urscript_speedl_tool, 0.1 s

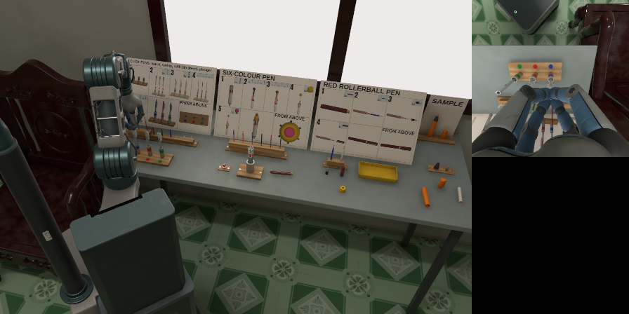R -424 1015 1301, 0 100 0, -53 0 85, 0, tips 0 -8 158, 10 0 158, 0 11 158, -9 0 157. Base. Camera 1181, 0 68 74, 100 1 0

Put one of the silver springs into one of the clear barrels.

speedl(in_tool([0.001, 0.001, 0.018, 0.00, 0.00, 0.00]), a=5)
rq_move(255)
set_thumb([0.000, 0.000, 0.000])
set_index([0.000, 0.000, 0.000])
set_middle([0.000, -0.011, 0.000])
set_ring([0.000, 0.000, 0.000])
set_base([0.000, 0.000, 0.00])
